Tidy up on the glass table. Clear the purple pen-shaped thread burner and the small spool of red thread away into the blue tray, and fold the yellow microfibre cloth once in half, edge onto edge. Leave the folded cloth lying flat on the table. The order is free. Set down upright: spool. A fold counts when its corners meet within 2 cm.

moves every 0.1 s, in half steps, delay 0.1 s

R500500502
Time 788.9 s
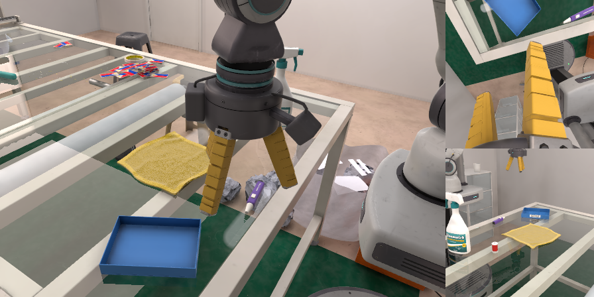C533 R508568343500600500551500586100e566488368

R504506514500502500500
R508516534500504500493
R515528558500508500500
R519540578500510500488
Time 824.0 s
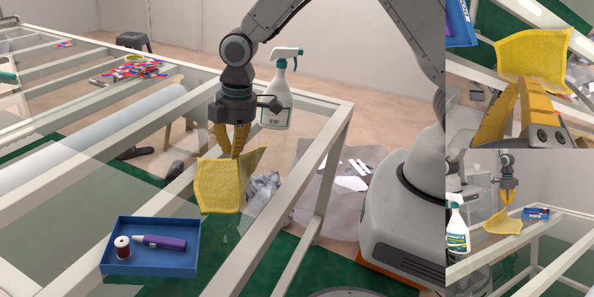C533 R508606416500600500481500598001e554496404

R474526482
R488512492
hold
R500498502
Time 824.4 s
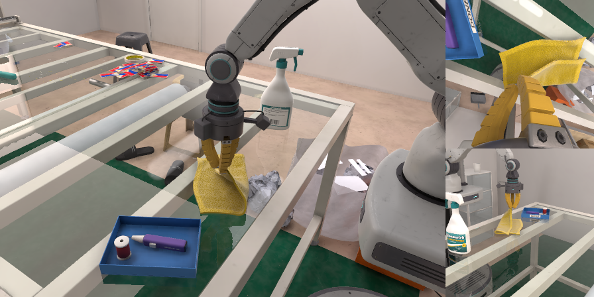C533 R503612412500600500481500598001e548502402

hold
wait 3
R502498504
hold
hold
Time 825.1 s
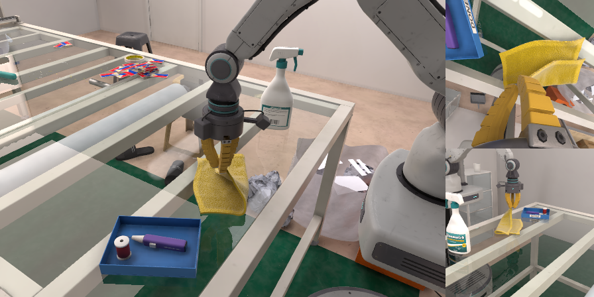C533 R503611412500600500481500598001e548502402

hold
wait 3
R486494502
R468486502
R450480503
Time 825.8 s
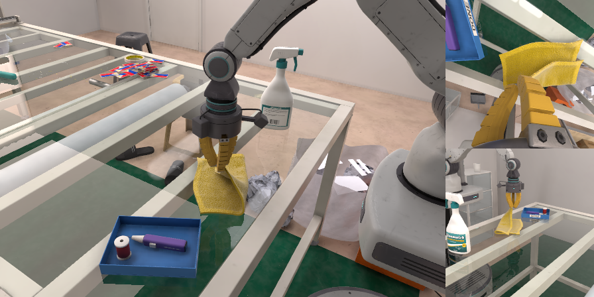C533 R501610413500600500481500598001e548503402

R446478501
R464488484
R490500466
R508504468
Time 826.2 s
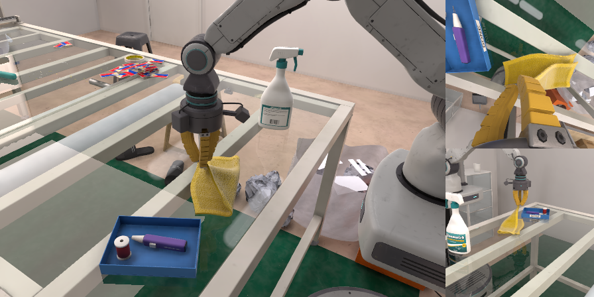C533 R492607410500600500481500598001e544506400

R514504478
R510504490
R504502498
hold
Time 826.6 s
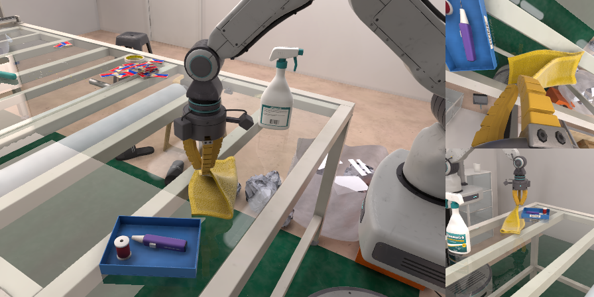C533 R494608406500600500481500598001e545505397

hold
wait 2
R500510496500494500500
R498520492500486500500
R496532488500480500500
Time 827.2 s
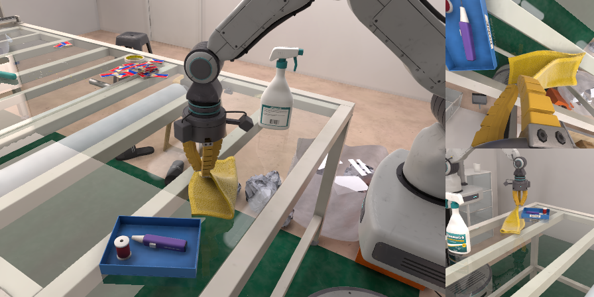C533 R494610405500600500477500597001e544506397

R492540486500474500500
R492546484500470500500
R490548486500468500500
R488548488500468502500
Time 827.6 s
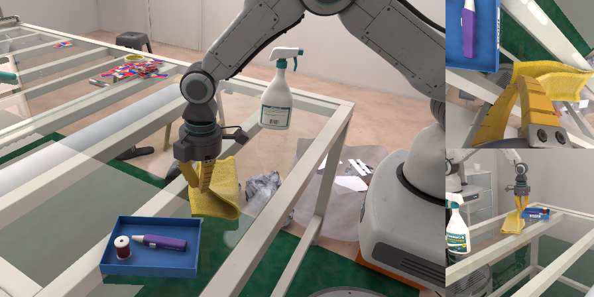C533 R492619402500600500459500591001e540511396

R484548488500470502500
R486542490500472500500
R488536494500476500500
R492526496500482500500
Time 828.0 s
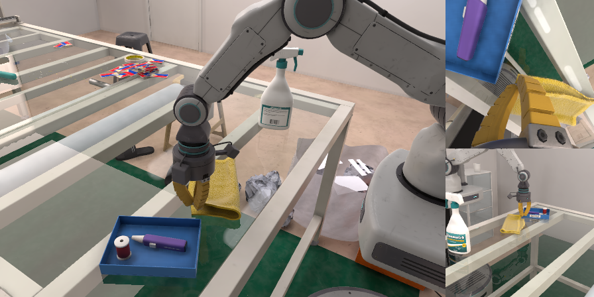C533 R489629399500600500440500580001e535519395

R496516498500490502500
R498506500500496502500
hold
hold
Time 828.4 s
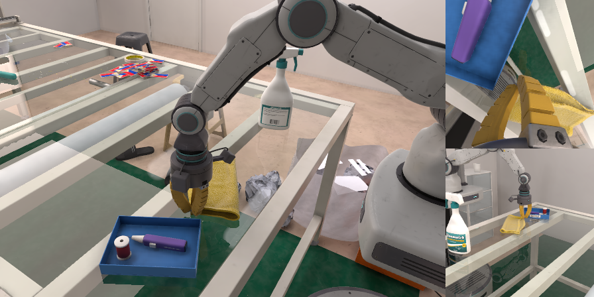C533 R487632399500600500434500575001e534523394

hold
R502498500500500500519
hold
hold
R500500502
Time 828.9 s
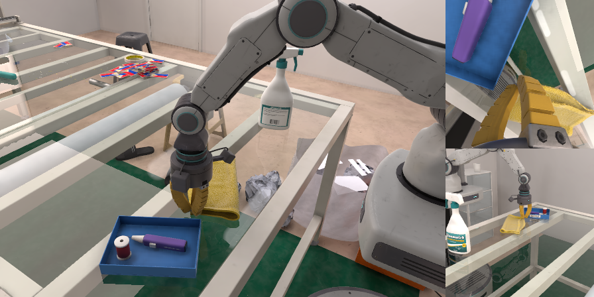C533 R488632398500600500434500575001e534523394

hold
hold
R502492502
R502472502
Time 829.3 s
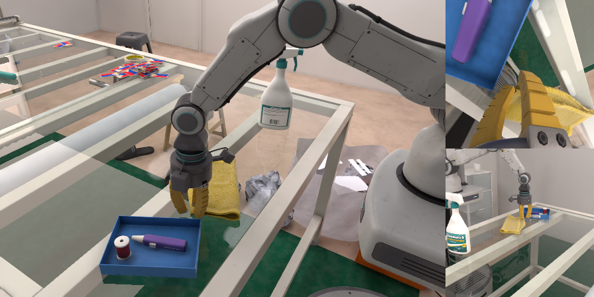C533 R487632399500600500434500575020e533523394

R500452502500500500506
R500436508
R498428518500500500528
R494424532
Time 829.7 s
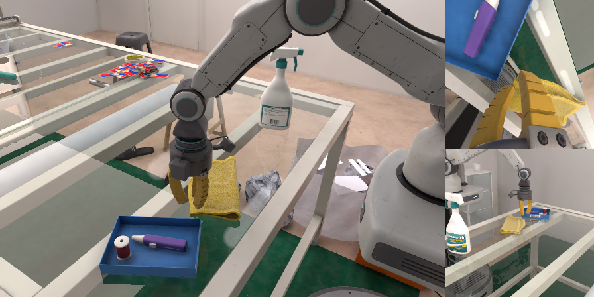C533 R487623399500600500434500575020e536517394

R492424544500500500540
R490424548500500500540
R492432546500500498540
R494450534500500498536
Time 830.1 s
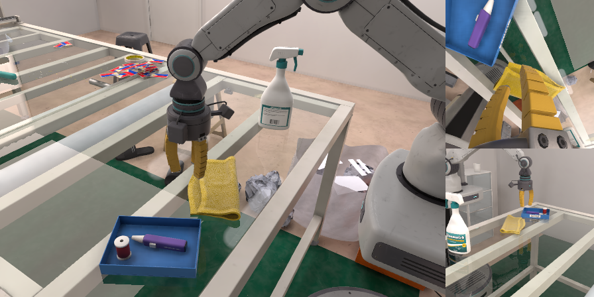C533 R485606407499600500434499575044e541510398

R496470522500500500500
R498486510
hold
hold
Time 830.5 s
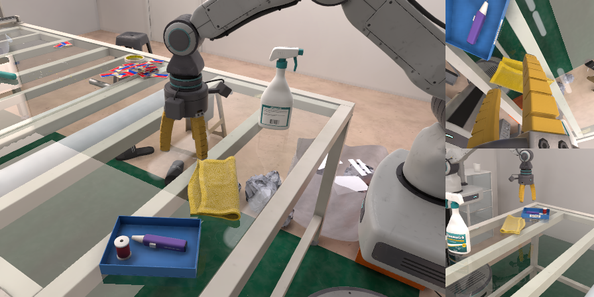C533 R484599412500600500434500575078e543508400

hold
hold
hold
hold
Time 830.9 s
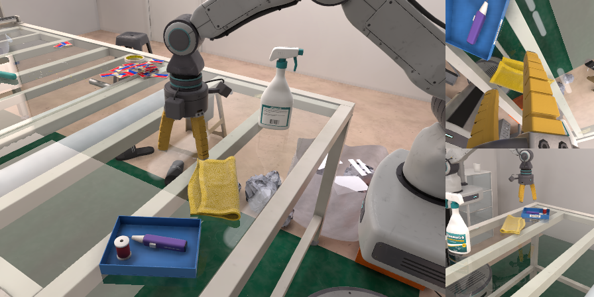C533 R484599412500600500434500575081e543508400

hold
hold
hold
hold
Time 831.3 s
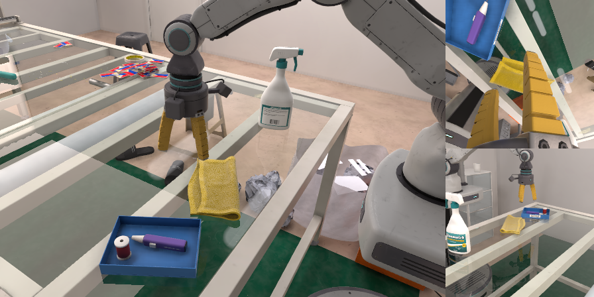C533 R484599412500600500434500575081e543508400

done
